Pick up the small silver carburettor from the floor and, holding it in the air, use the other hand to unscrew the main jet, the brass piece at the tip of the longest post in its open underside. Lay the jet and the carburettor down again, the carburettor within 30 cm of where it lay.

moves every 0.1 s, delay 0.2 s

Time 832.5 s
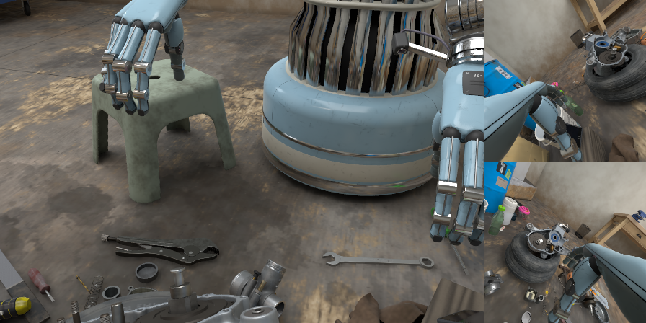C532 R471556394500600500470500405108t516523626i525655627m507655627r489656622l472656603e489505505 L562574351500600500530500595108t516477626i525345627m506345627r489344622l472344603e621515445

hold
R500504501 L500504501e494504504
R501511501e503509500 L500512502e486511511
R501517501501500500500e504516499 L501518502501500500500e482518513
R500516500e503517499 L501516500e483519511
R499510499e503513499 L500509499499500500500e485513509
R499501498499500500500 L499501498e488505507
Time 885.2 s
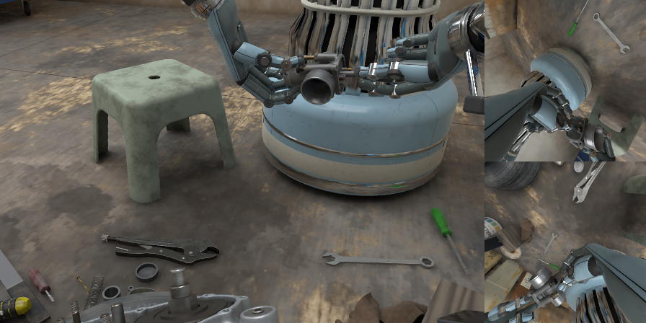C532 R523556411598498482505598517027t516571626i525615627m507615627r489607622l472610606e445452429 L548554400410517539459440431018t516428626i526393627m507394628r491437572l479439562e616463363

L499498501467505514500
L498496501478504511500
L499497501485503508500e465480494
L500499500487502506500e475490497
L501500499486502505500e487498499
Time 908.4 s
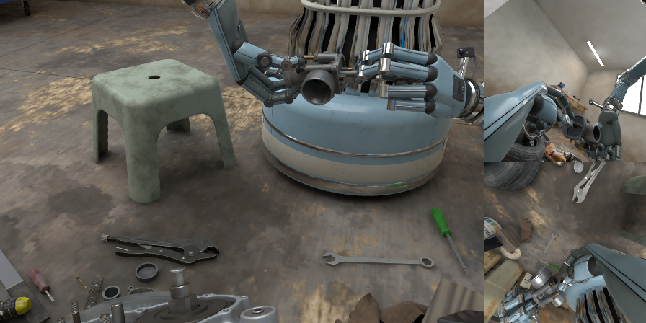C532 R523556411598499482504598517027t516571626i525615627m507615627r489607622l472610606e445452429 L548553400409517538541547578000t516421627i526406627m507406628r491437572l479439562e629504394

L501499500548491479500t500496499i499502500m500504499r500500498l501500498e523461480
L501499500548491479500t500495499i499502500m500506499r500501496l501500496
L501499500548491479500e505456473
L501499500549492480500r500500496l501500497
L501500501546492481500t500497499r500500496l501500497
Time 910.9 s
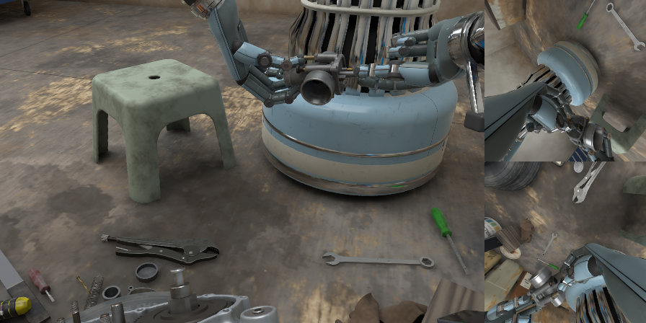C532 R523556411598499482504598517027t517571626i525615627m507614627r489607622l472610606e445452429 L548553399409517538458459419019t516428626i525393627m507393627r490436569l479439560e611465363

L500500500497501501500r500500502l501500501e507500500
L501501501480505509500l501500501e524489500
L501501500463509518500
L499498498457509520500
L499499499458508519500
L499498500465506516500
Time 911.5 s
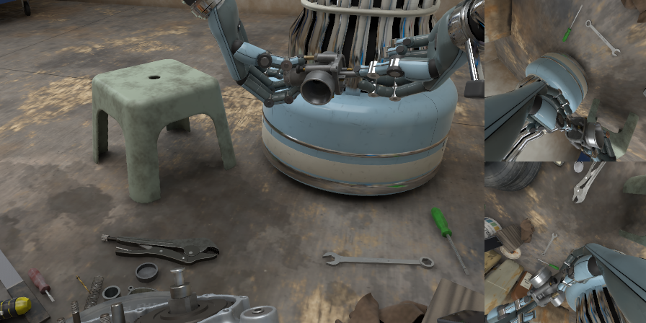C532 R523556411598499482504598517027t517571626i525615627m507614627r489607622l472610606e445452429 L548554399410516540460432438018t516428626i525393627m507394627r491437572l480439563e619459362

L498496502475504513500
L498496501480503510500e459478493
L500498499480503509500e477493497
L502502497478503508500e496507500
L501502499470505512500e508524502
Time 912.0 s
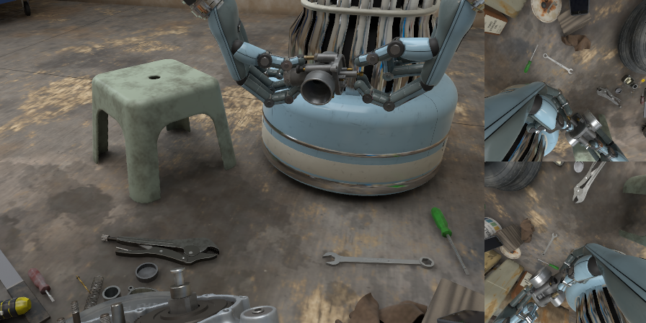C532 R523556411598499482505598517027t517571626i525615627m507614627r489607622l472610606e445452429 L547552400410514541482402492018t516428626i525393627m507394627r491437572l480439563e611443359

L500501501459507518500e527548509
L500500501453508522500e549567521
L500499500452507523500e560573536
L502500499452507523500e558568547
L503500498451507523500e544560550
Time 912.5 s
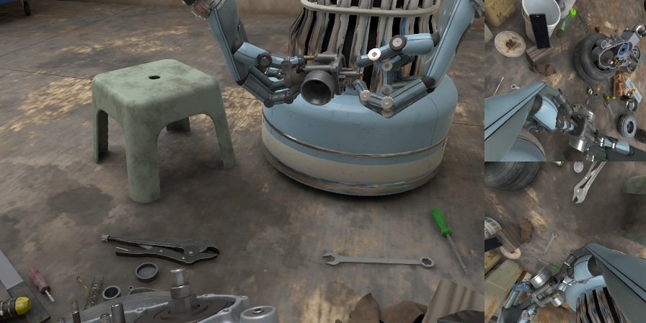C532 R523556411598499482504598517027t517571626i525615627m507614627r489607622l472610606e445452429 L547553400411516542511417554018t516428626i525393627m507394627r491437572l480439563e620461363

L503501499451507522500
L502501501452507522500
Rt500513497i499483496m500489496 L501500502452508523500e480542527
L501501502452509523500
L499501501454509522500
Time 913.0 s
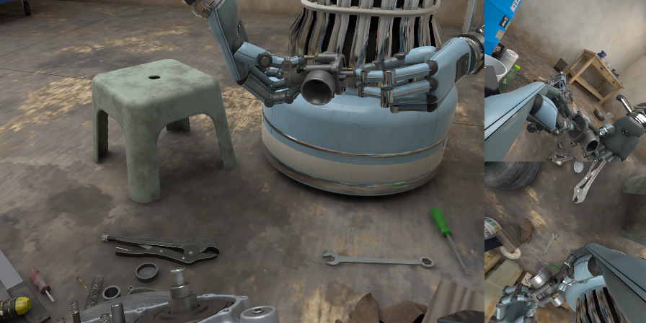C532 R523556411598499482504598517027t517571626i525615627m507614627r489607622l472610606e445452429 L548553399410517540541501591018t516428626i525393627m507394627r491437572l480439563e635491384

L499500501456508521500t500499500i500501500m500501500e470534529
L500500501468505515500t500493500i500505500m500505500
L501502501486502506500
Lt500494500i500505500m500505500
Lt500501500i500505500m500505500
